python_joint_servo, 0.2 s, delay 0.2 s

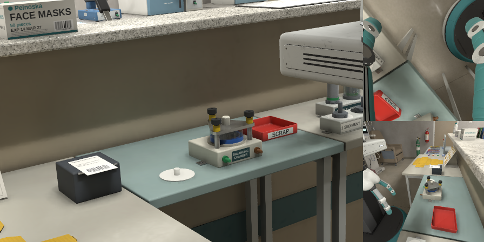R joints 46 30 120 0 31 -136, 374 -322 202, 0 0 -100, 0 100 0, 158, tips 0 -90 147, 85 -28 147, 53 73 147, -53 73 147, -85 -28 147. Torso joints 799. Base. Camera -644 968 532, 81 -53 -26, -56 -82 -6
arm.servo_j([0.800, 0.521, 2.087, -0.001, 0.535, -2.370])
arm.gripper.move(0.158)
arm.move_thumb(0.000, -0.090, 0.147)
arm.move_index(0.085, -0.028, 0.147)
arm.move_middle(0.053, 0.073, 0.147)
arm.move_ring(-0.053, 0.073, 0.147)
arm.move_little(-0.085, -0.028, 0.147)
torso.move(0.799)
base.move(0.000, 0.000, 0.000)

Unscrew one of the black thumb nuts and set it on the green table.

arm.servo_j([0.805, 0.515, 2.094, 0.002, 0.532, -2.378])
base.move(0.035, -0.005, 0.000)
